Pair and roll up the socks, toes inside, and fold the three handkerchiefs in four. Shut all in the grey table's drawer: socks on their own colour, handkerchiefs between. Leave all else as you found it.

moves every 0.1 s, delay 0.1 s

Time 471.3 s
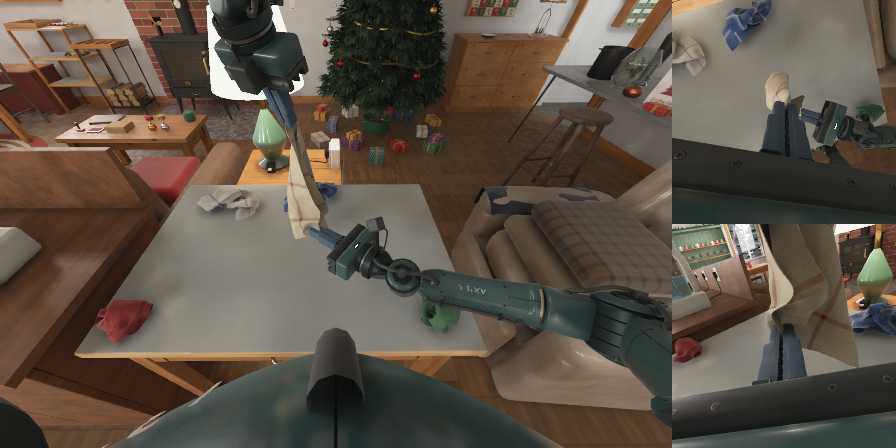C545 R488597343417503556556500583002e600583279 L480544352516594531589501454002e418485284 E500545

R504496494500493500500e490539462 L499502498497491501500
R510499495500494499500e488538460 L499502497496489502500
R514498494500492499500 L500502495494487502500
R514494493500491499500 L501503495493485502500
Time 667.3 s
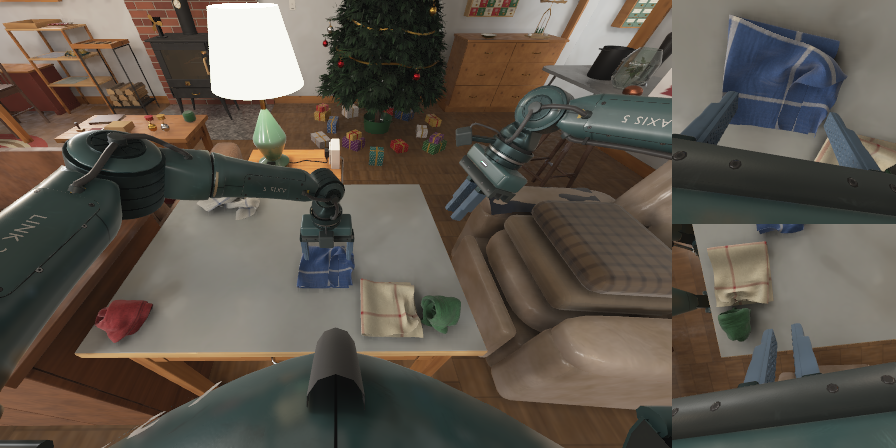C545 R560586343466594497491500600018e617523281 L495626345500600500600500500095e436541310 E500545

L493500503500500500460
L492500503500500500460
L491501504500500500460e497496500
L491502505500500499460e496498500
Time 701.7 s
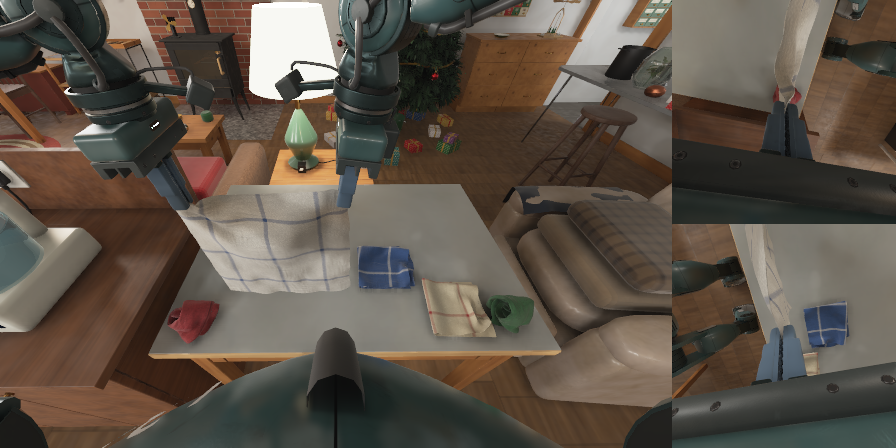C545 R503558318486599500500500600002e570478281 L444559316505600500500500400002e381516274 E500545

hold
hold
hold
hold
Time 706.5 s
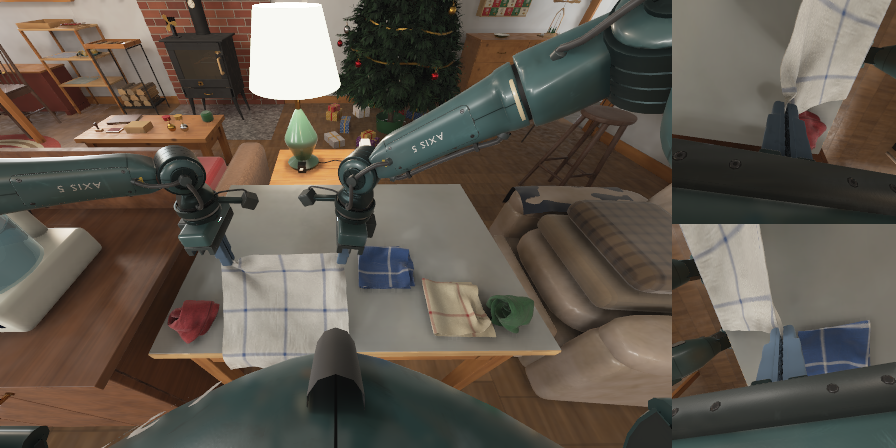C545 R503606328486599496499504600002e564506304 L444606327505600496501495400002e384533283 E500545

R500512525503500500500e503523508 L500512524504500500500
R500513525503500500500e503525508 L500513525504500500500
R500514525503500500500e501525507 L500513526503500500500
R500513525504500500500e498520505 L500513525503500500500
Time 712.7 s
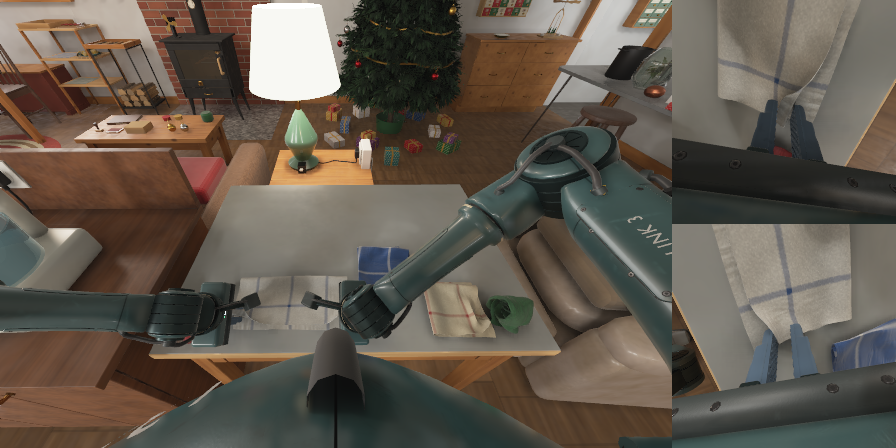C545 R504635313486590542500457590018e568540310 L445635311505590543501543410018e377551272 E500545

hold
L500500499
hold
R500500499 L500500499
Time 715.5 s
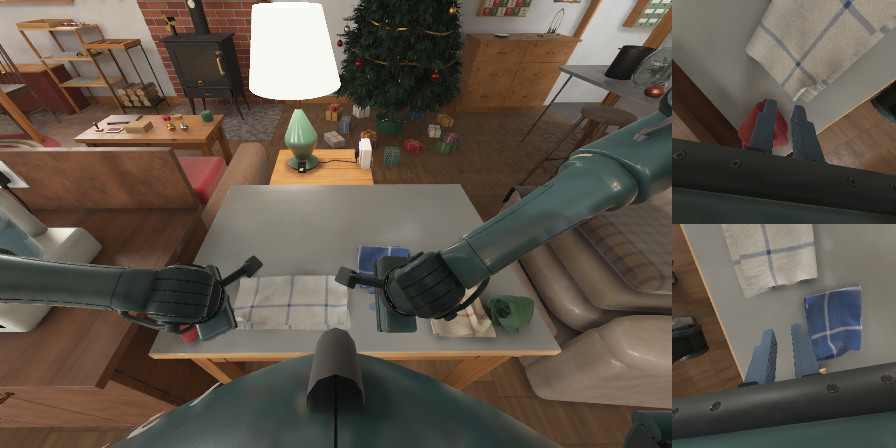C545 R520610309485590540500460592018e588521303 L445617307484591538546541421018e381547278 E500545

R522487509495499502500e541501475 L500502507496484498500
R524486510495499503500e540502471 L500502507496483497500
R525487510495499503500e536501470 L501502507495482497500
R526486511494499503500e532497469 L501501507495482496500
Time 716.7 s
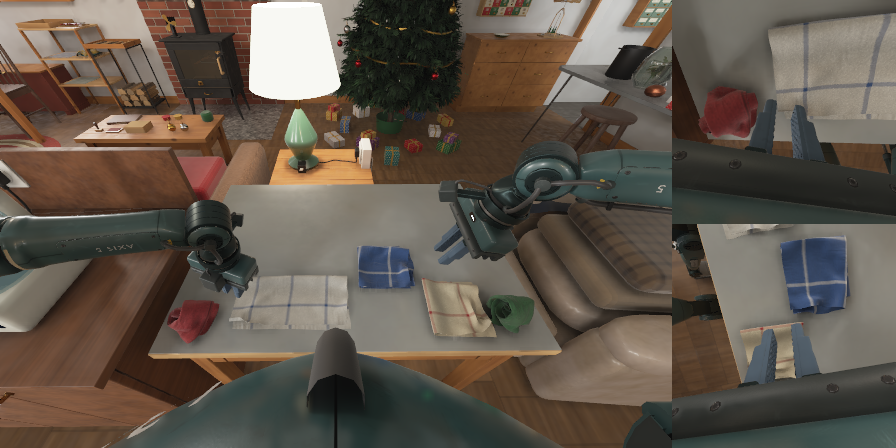C545 R553593323471595509495489599018e625525270 L445620317489599505596512475018e385550283 E500545

R520491509494497503500 L500502506498487494500
R518493508495498502500 L501502506499488495500
R517494507495498501500 L500502504499490495500
R514494506496498501500 L500501504499492496500
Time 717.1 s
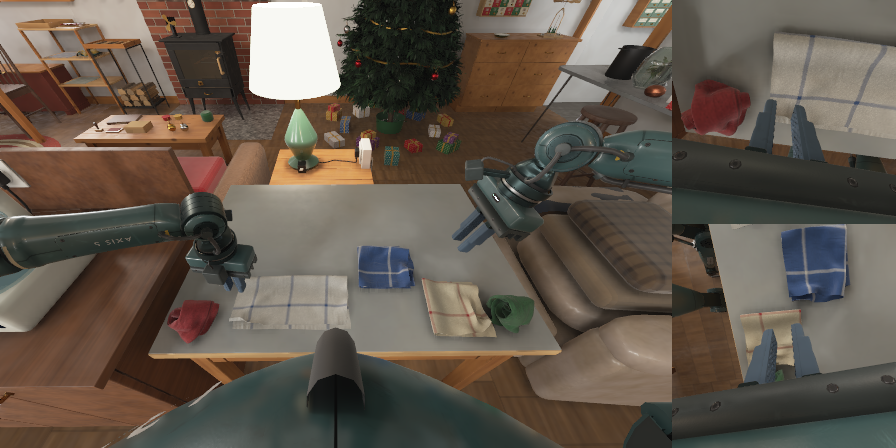C545 R561590326467595501493496600018e626526269 L446621319496600501600504491018e384550282 E500545

R511495505497499501500 L500501503500493497500
R507497503498500501500 L500501502500495498500
hold
L500500501
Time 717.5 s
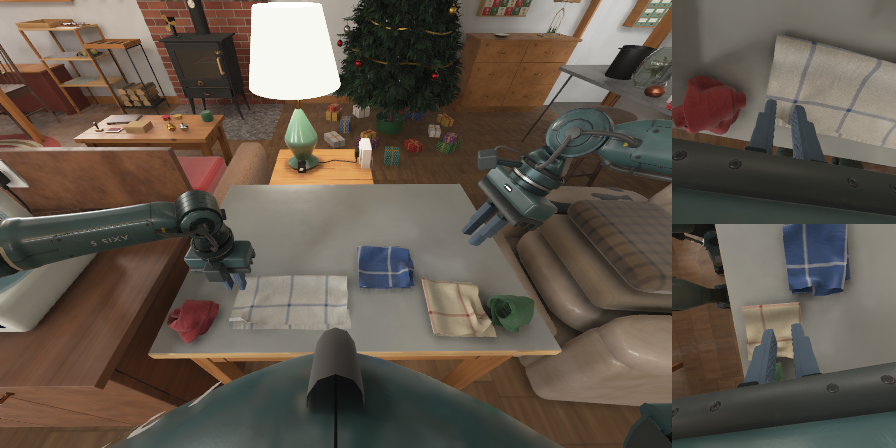C545 R565588328466594497491500600018e626526269 L445621320500600500600500501018e383551280 E500545

hold
L500500500500500500522
L501503500
L502509499
L502515499
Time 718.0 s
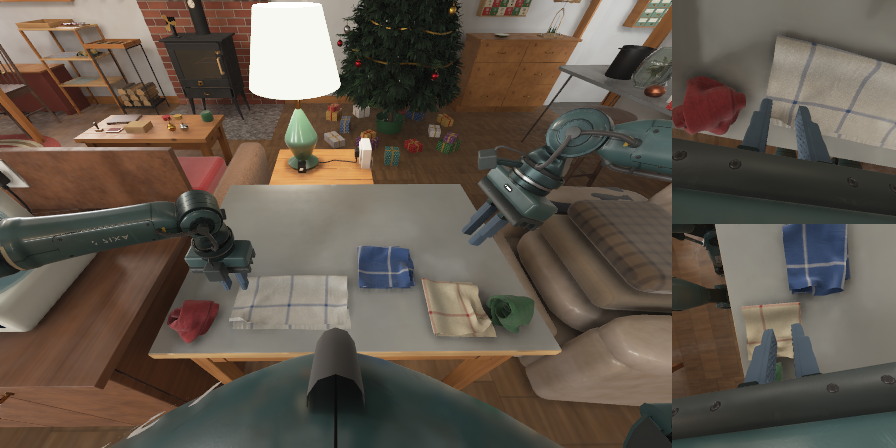C545 R565588328466594497491500600018e626526269 L446621320500600500600500501031e384551281 E500545

L502518500500500499500
L503519500
L503520500500500499500
L503518500e504505503
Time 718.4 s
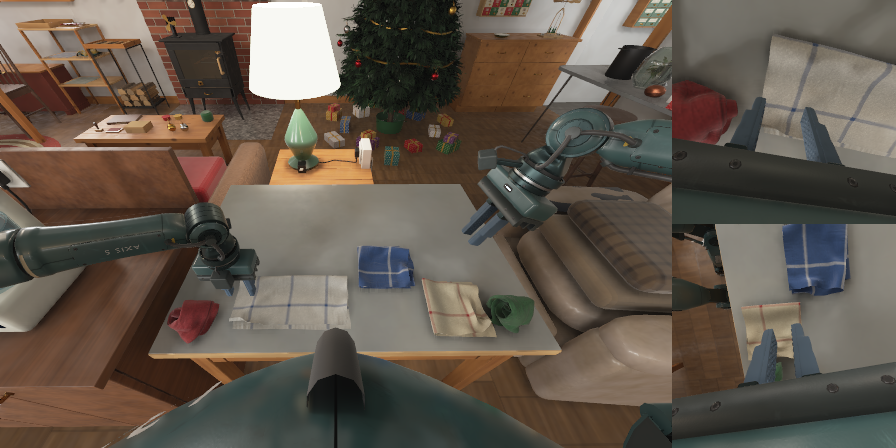C545 R565588328466594497491500600018e626526269 L447629320501600500600499501040e385555281 E500545

L502515500
L501511501
L501509500
L500507500
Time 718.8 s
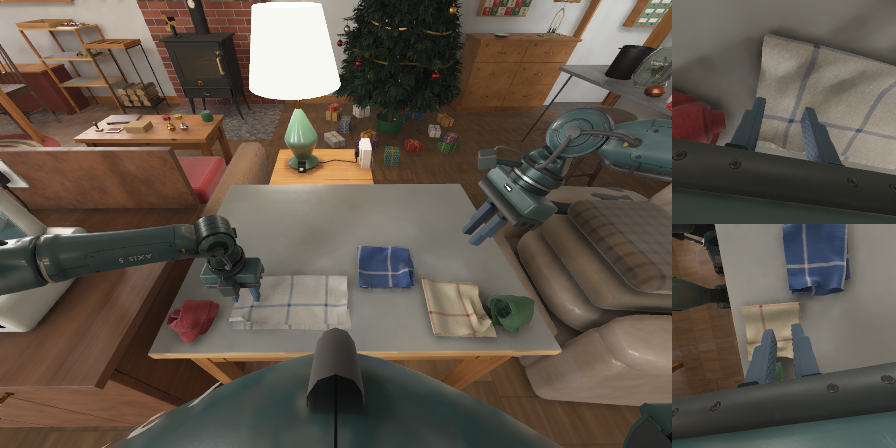C545 R565588328466594497491500600018e626526269 L448635320502600500600498501040e387557282 E500545

L500506499
L500504500
L500504500
hold
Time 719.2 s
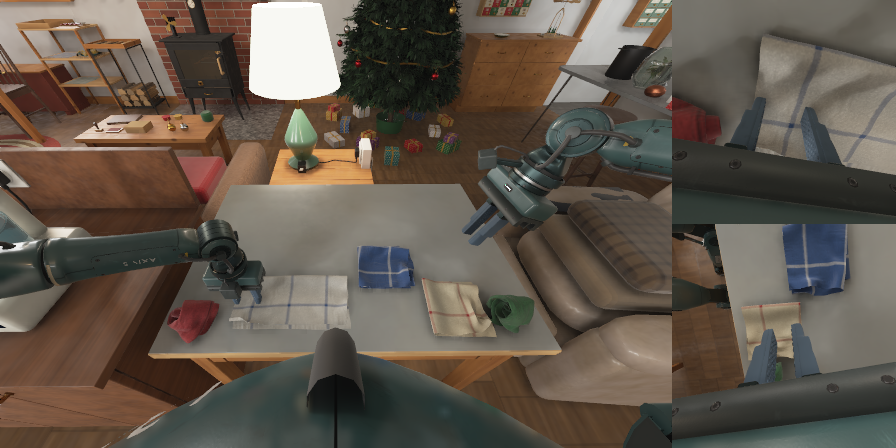C545 R565588328466594497491500600018e626526269 L448638321502600500600498501040e387558282 E500545

hold
L500504499500500499493
hold
hold
L500504499500501499493
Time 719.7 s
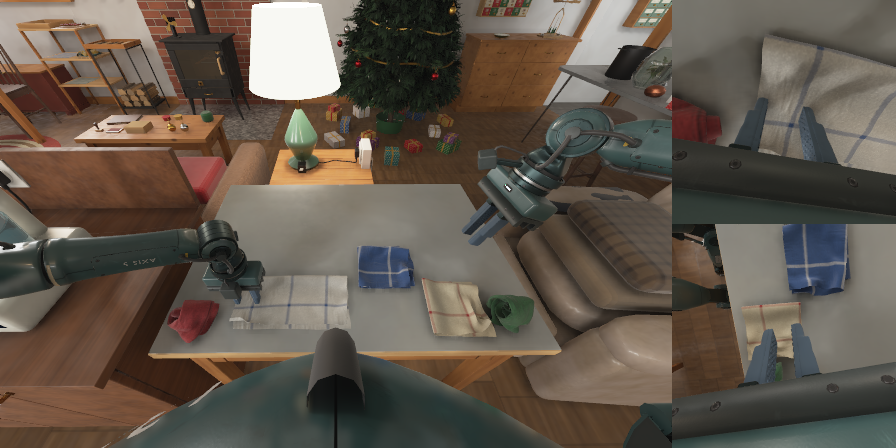C545 R565588328466594497491500600018e626526269 L448638321501600500600499501034e387558282 E500545

hold
L501504499499500499493
hold
L501504499500500499493
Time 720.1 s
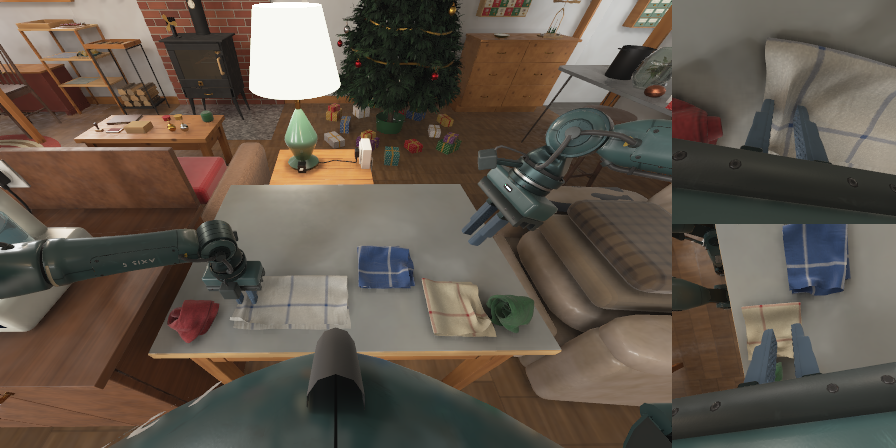C545 R565588328466594497491500600018e626526269 L447638321501600500600499500020e387558282 E500545

hold
L500504499500500499495
hold
L501504499499500500497
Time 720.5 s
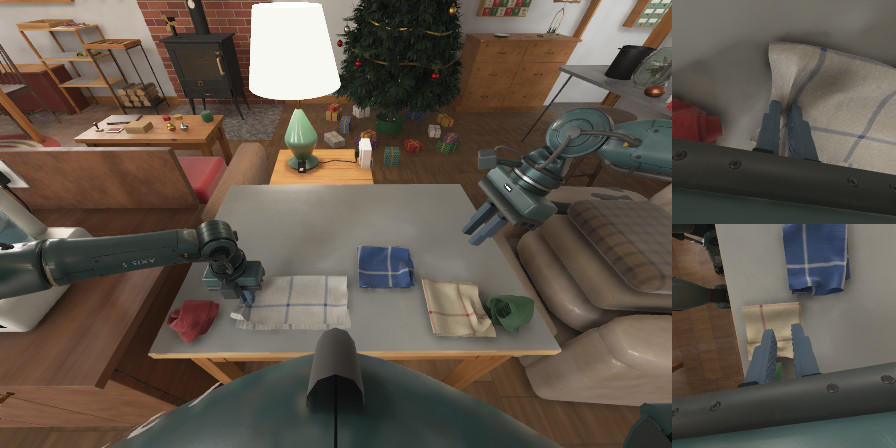C545 R565588328466594497491500600018e626526269 L447638321502600501600498501008e387558282 E500545

hold
L501504499500500499497
L500504499500500499500
hold
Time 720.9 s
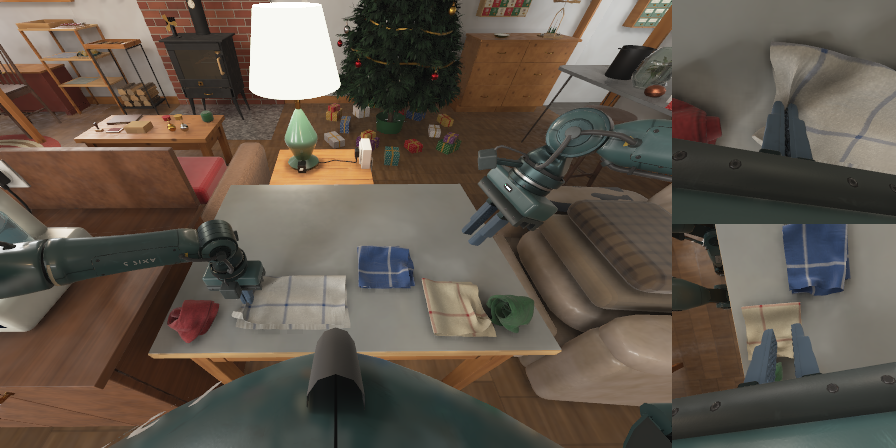C545 R565588328466594497491500600018e626526269 L448638321502600501600498501002e387558282 E500545

L500504499499500500504
hold
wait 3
L501499499
L502494499
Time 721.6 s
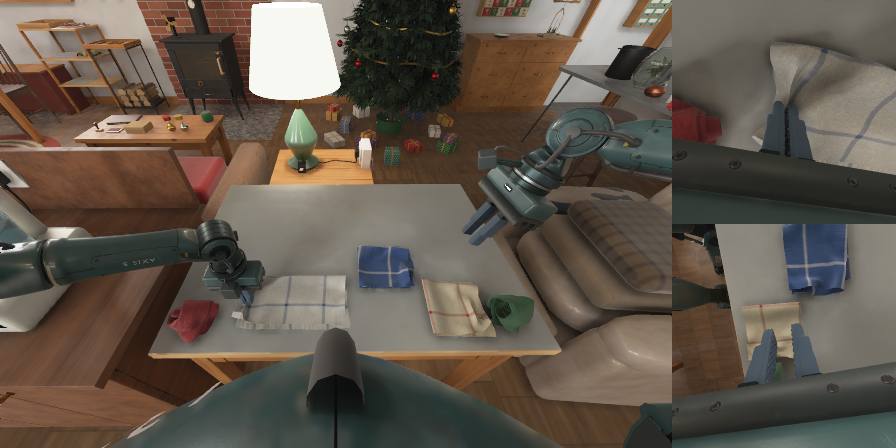C545 R565588328466594497491500600018e626526269 L448638321502600500600498501002e387558282 E500545

L503488500
L503485500
L502486500
L502489500
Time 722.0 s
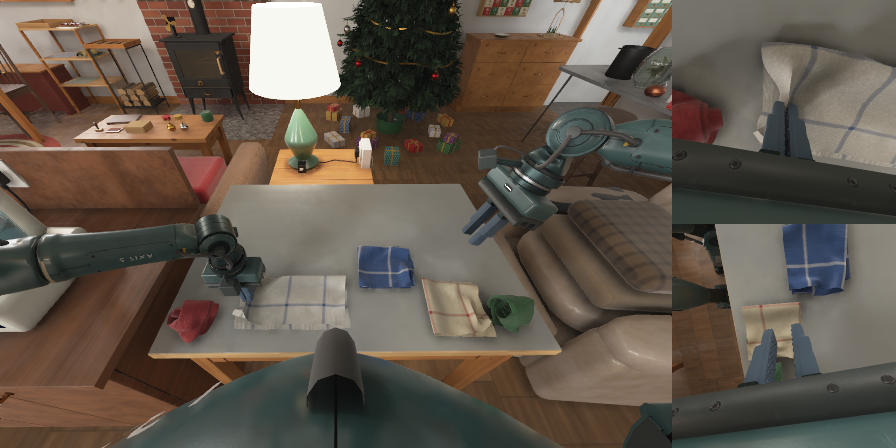C545 R565588328466594497491500600018e626526269 L449633320502600500600498501002e386556282 E500545

L501494500
hold
hold
hold
L502505500
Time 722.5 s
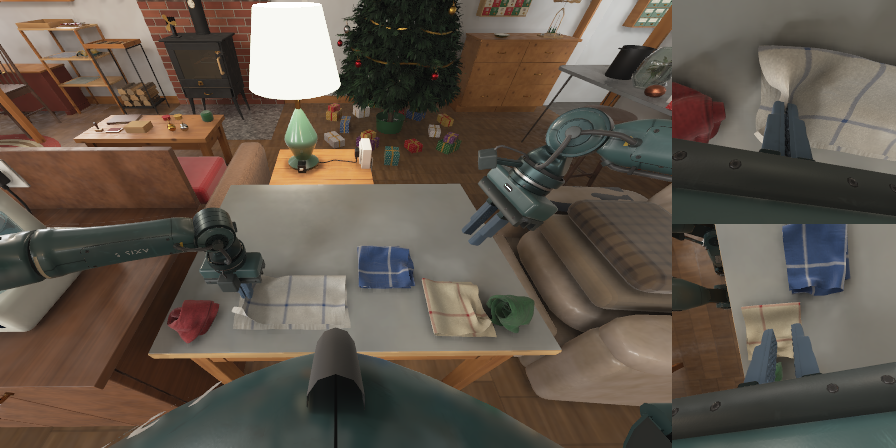C545 R565588328466594497491500600018e626526269 L449630320502600500600498501002e386555282 E500545

L504511500500500501500
L504513500
L504511500500500501500
L503506500
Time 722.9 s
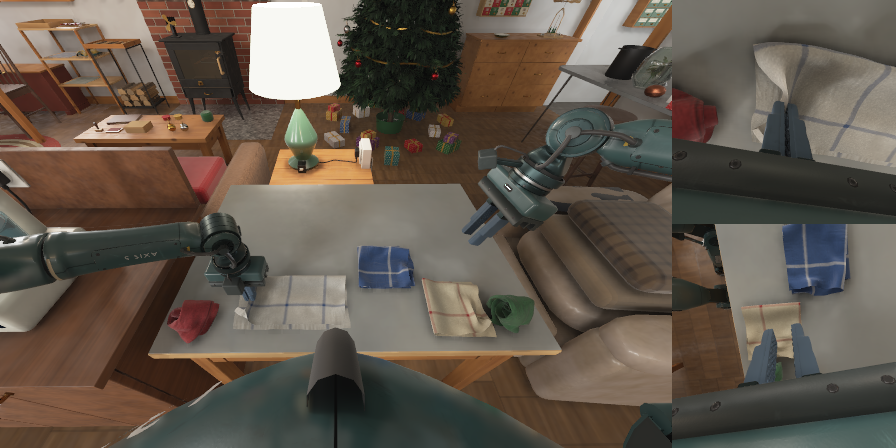C545 R565588328466594497491500600018e626526269 L450634320501600500600499501002e388557283 E500545

hold
hold
L499500500500500500538
hold
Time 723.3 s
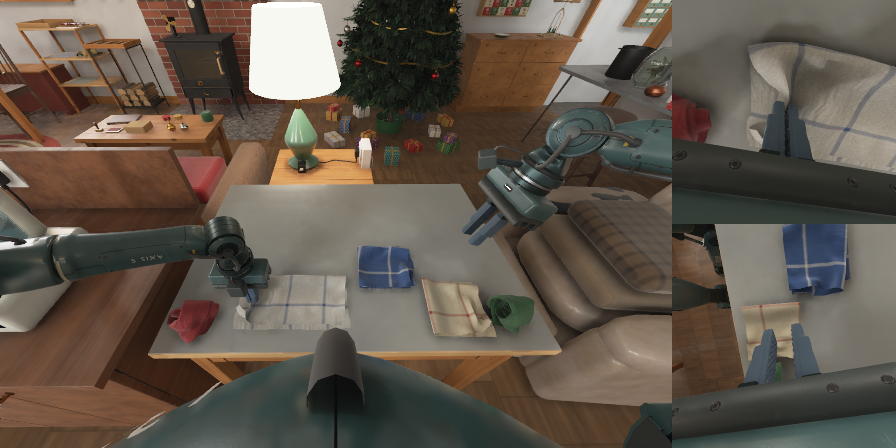C545 R565588328466594497491500600018e626526269 L451636320500600500600500501003e389558284 E500545

hold
hold
hold
hold
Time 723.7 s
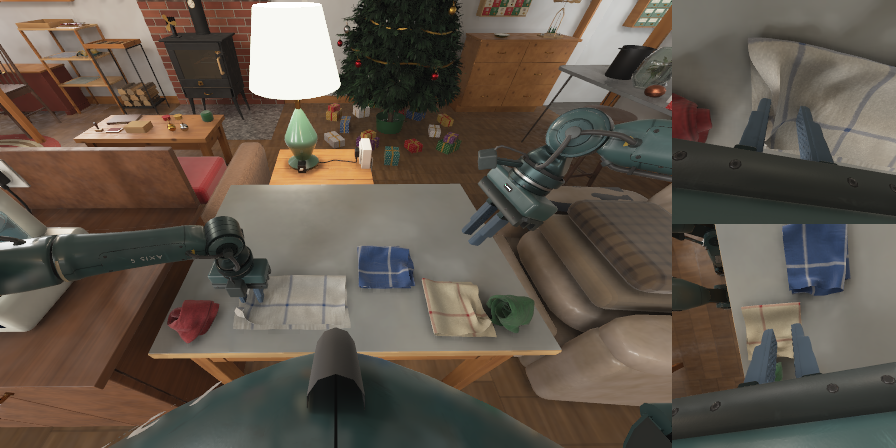C545 R565588328466594497491500600018e626526269 L451636320500600500600500501034e389558284 E500545

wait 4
L500499500
L498493500
L497485500
L496481500
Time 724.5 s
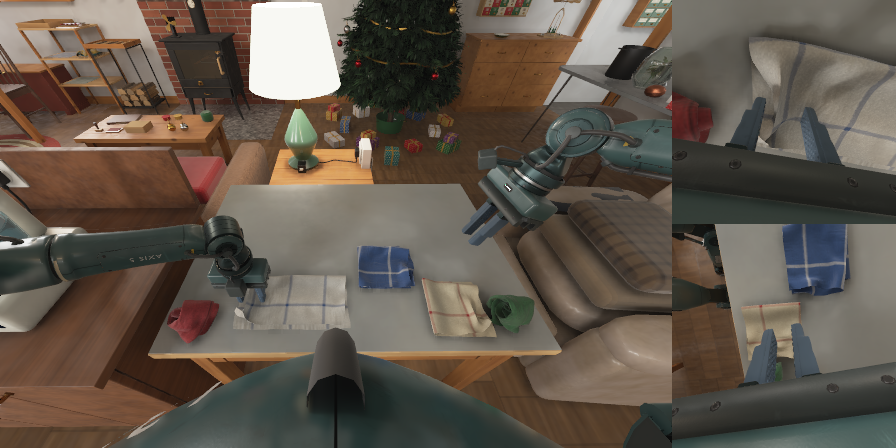C545 R565588328466594497491500600018e626526269 L450633320500600500600500501040e388557283 E500545

L497481500
L502486500
L510491500
L519495499e511498512
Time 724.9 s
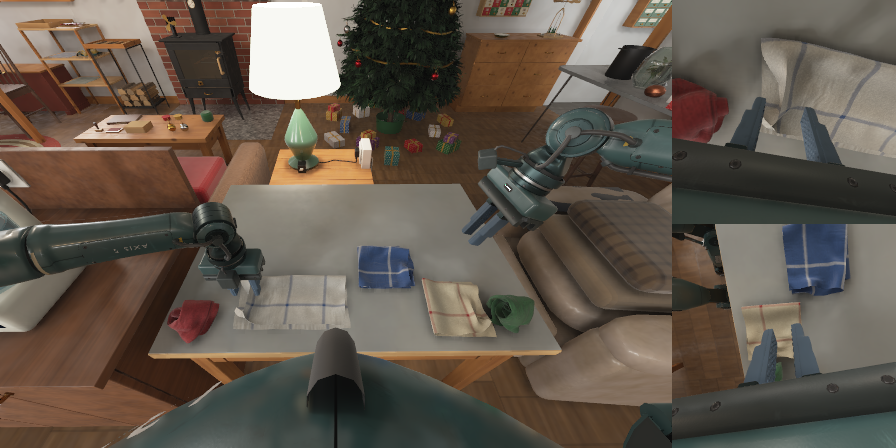C545 R565588328466594497491500600018e626526269 L450626320500600500600500501040e387554284 E500545

L527496498
L534497498
L539497499
L542497498
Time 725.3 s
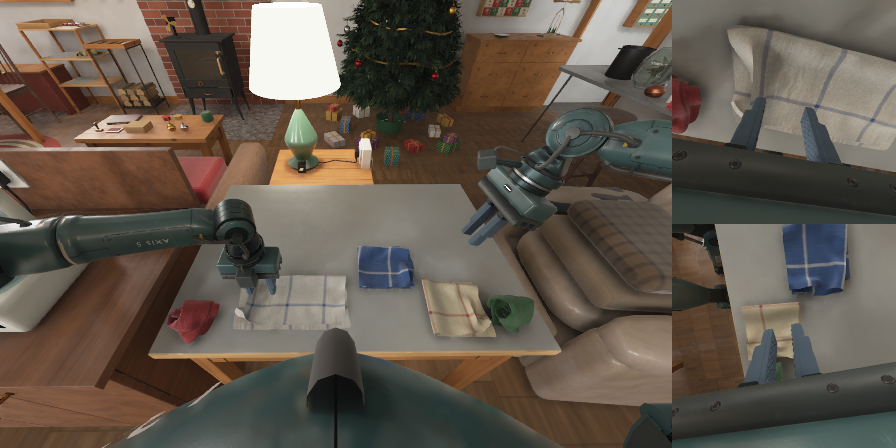C545 R565588328466594497491500600018e626526269 L463625320500600500600500501040e397556292 E500545

L543497498
L542498498
L540499498
L534499499
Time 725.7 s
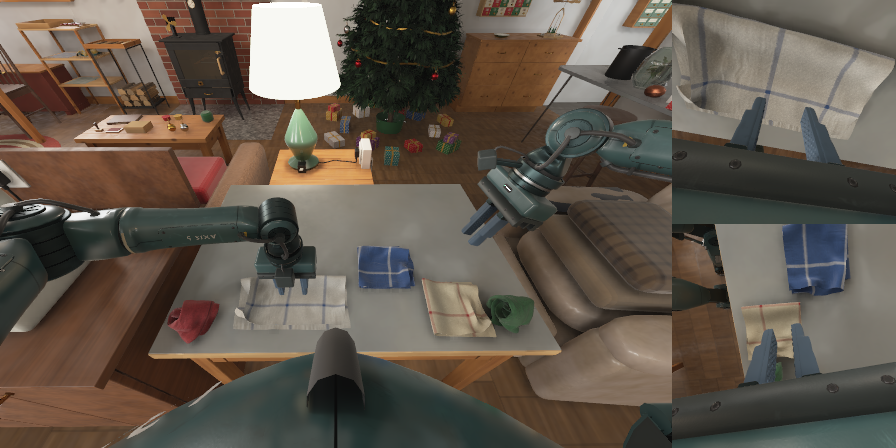C545 R565588328466594497491500600018e626526269 L479624319500600500600500501040e408558298 E500545

L530500499
L525503500
L521506500
L518509500
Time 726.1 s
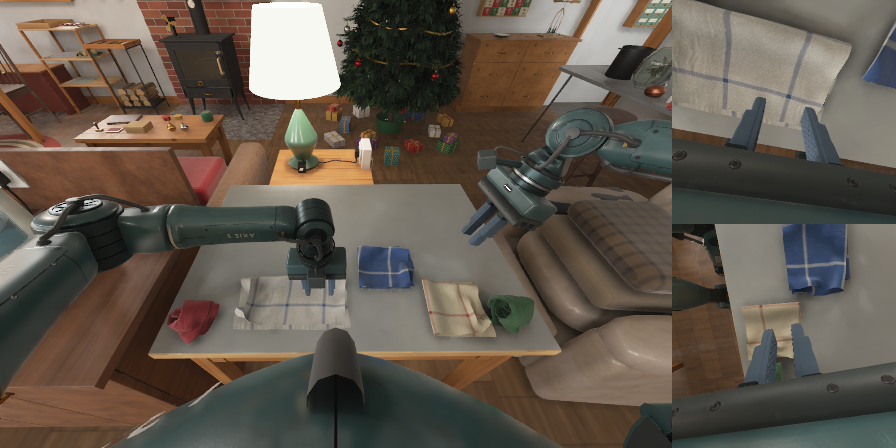C545 R565588328466594497491500600018e626526269 L492624319500600500600500501040e419560303 E500545

L516511500
L513511500
L510509500
L506505500
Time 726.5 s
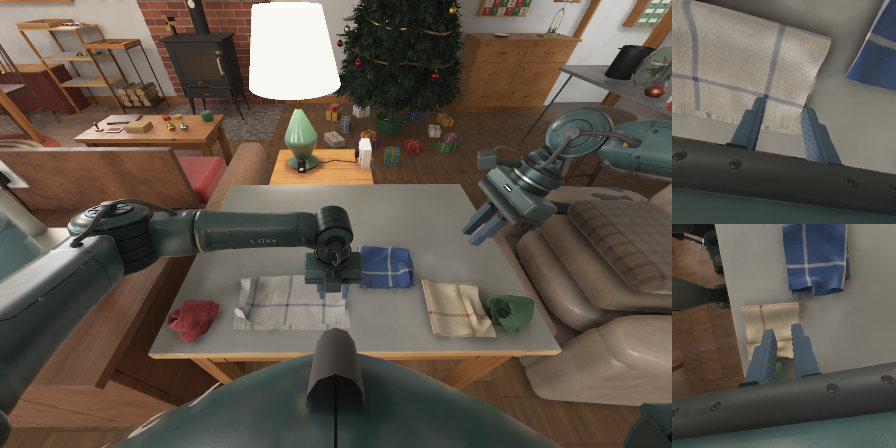C545 R565588328466594497491500600018e626526269 L499628319500600500600500501040e426563304 E500545

hold
hold
hold
L500506499500500501503e503499501
L501511499500500502500
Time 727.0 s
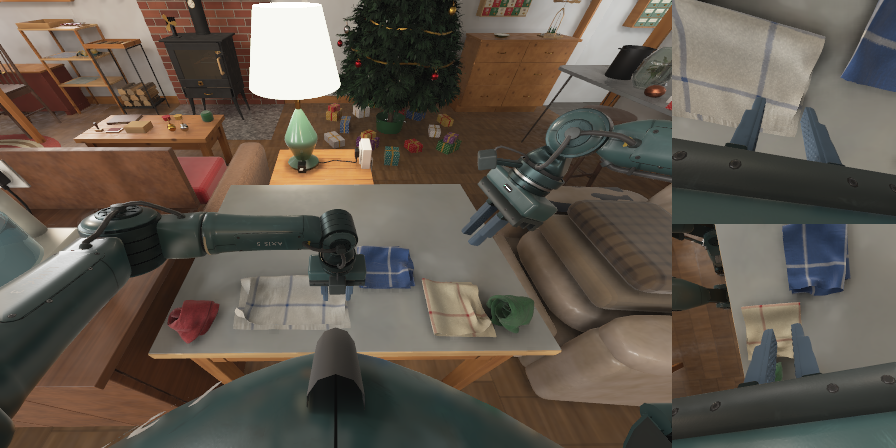C545 R565588328466594497491500600018e626526269 L501630319500600500600500501040e428564304 E500545

L501513499
L501513499500500501500
L500511499
L500508500
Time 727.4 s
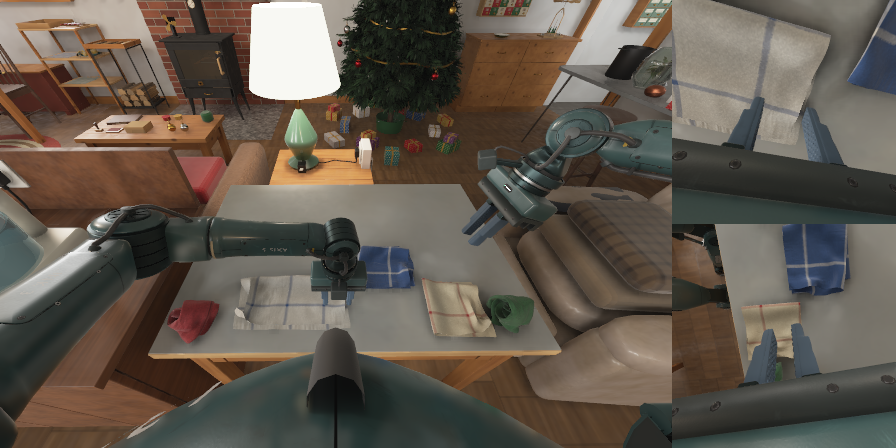C545 R565588328466594497491500600018e626526269 L501635318498600500600502501043e430565304 E500545

L499506500
L499505500
L499504500
L499503500500500501497
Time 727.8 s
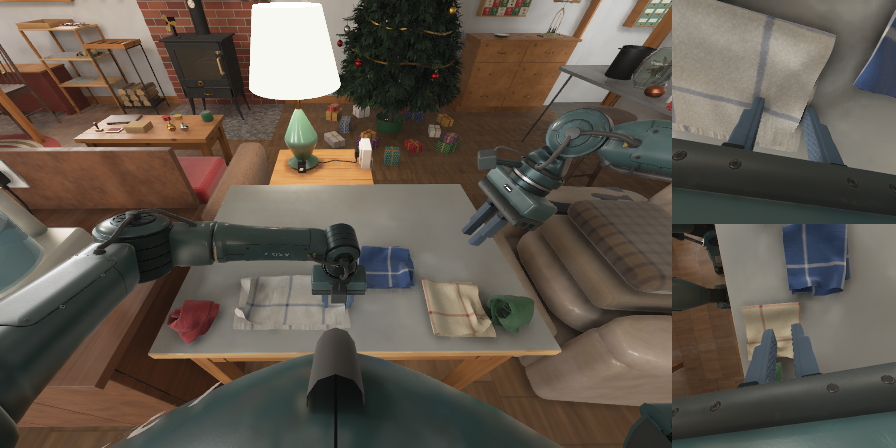C545 R565588328466594497491500600018e626526269 L501638318498600500600502501043e431566303 E500545

hold
hold
hold
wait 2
L498503500500500501493
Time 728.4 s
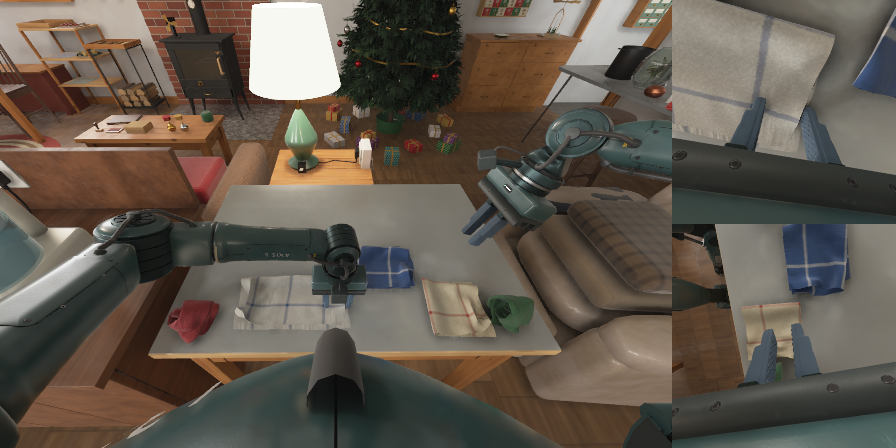C545 R565588328466594497491500600018e626526269 L501638318498600500600502500040e431567304 E500545

hold
hold
L498503500500500501493
hold
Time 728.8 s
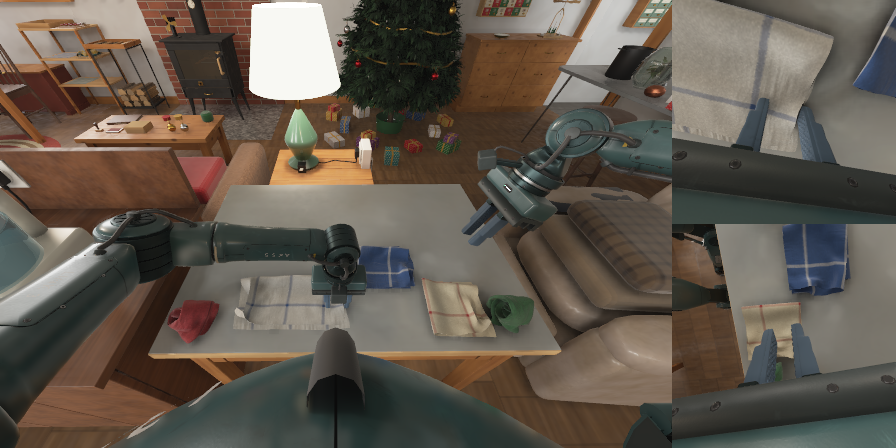C545 R565588328466594497491500600018e626526269 L501638318498600500600502500029e431566304 E500545

L499503500500500501493
hold
L498503500500500500493
hold
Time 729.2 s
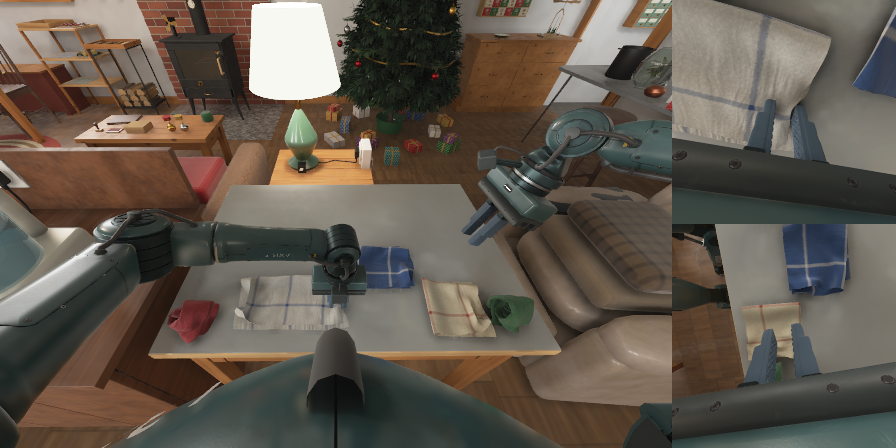C545 R565588328466594497491500600018e626526269 L501638318498600500600502500016e431566304 E500545

L499503499500500501495
hold
L499503500500500500497
hold
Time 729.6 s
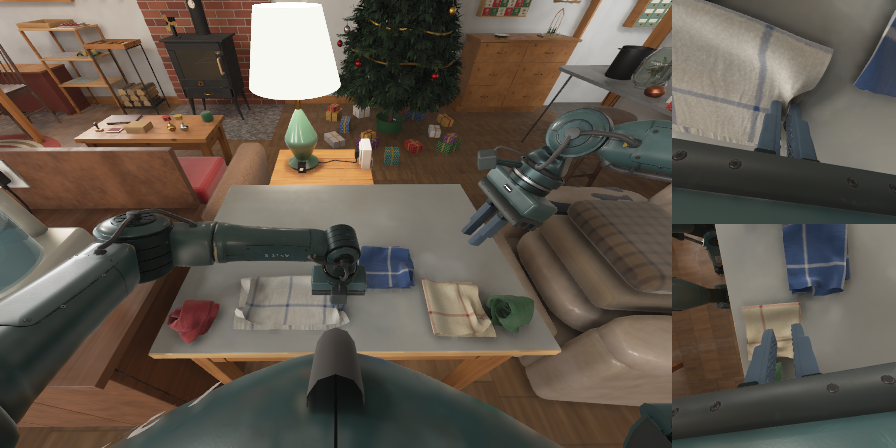C545 R565588328466594497491500600018e626526269 L501638318498600501600502500002e430566304 E500545

L499503500500500500497
hold
hold
L499503500499499501504
hold
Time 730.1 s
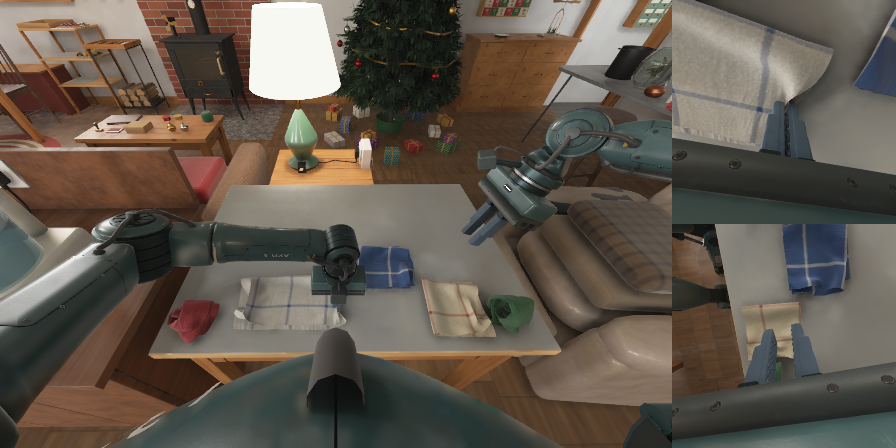C545 R565588328466594497491500600018e626526269 L501638318498600501600502500002e430566304 E500545

L499503500500500500500
hold
hold
hold
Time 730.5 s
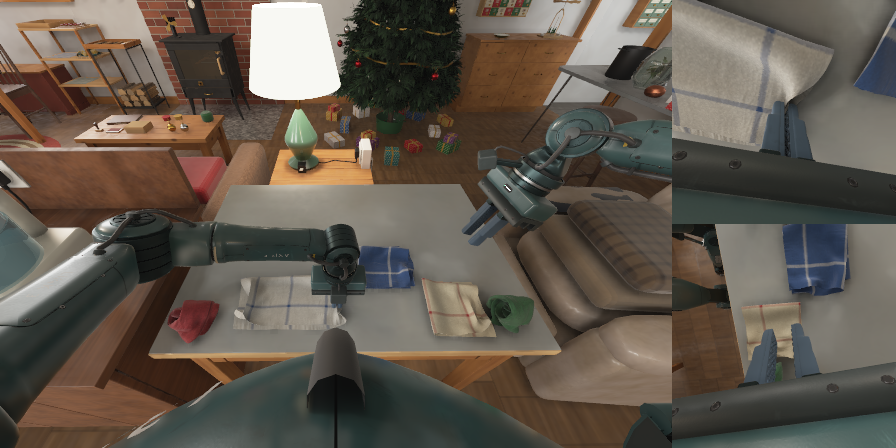C545 R565588328466594497491500600018e626526269 L501638318498600500600502500002e430566304 E500545

hold
L498497500
L496490500
L496483500
L495481499
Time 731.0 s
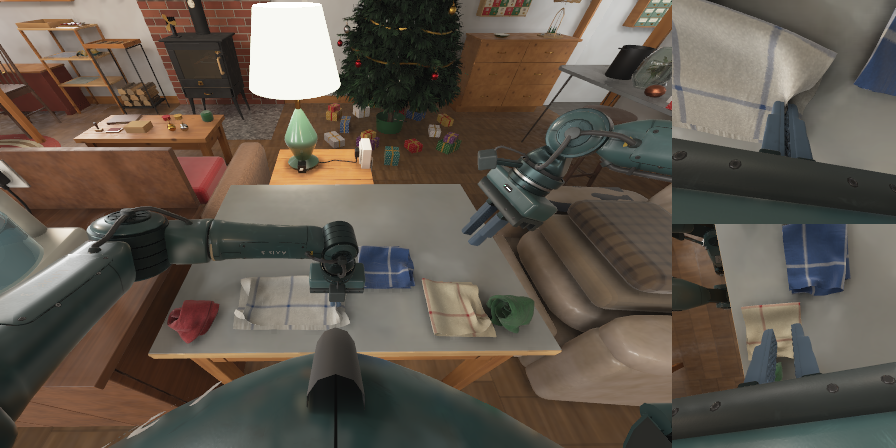C545 R565588328466594497491500600018e626526269 L500635318498600500600502500002e429565304 E500545

L495482500
L497486500500500499500
L498492500
hold
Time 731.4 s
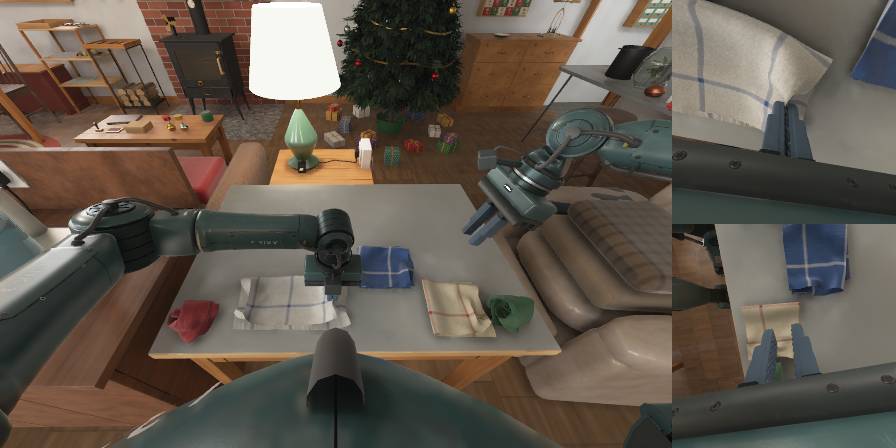C545 R565588328466594497491500600018e626526269 L498628318499600500600501500002e426562304 E500545

hold
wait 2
L503505500
L505510500
L506512499500500499500
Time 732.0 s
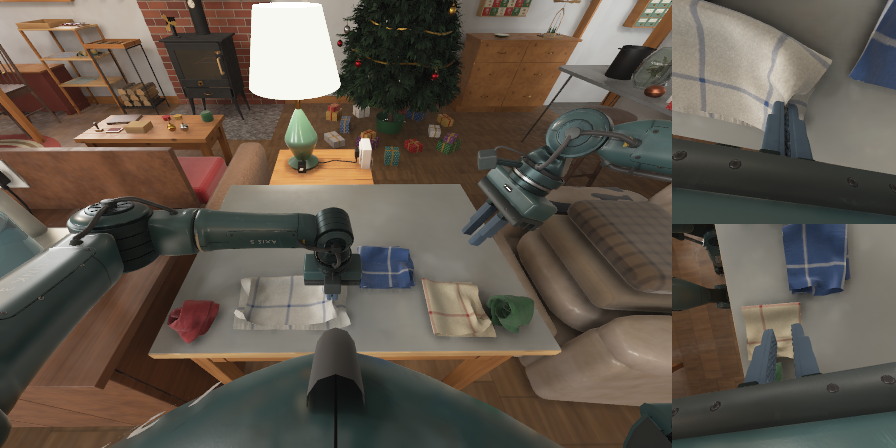C545 R565588328466594497491500600018e626526269 L499629318499600500600501501002e426562304 E500545

L506512499
L506511499500500499500
L505510500500500499500
L503508500500500499500
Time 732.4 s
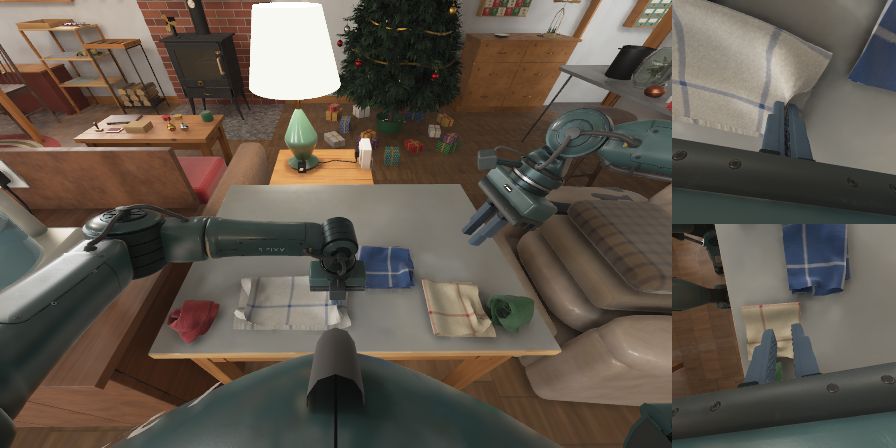C545 R565588328466594497491500600018e626526269 L501634318500600500600500501002e429565304 E500545

L501507499
L501506499
L501504500
L500503501
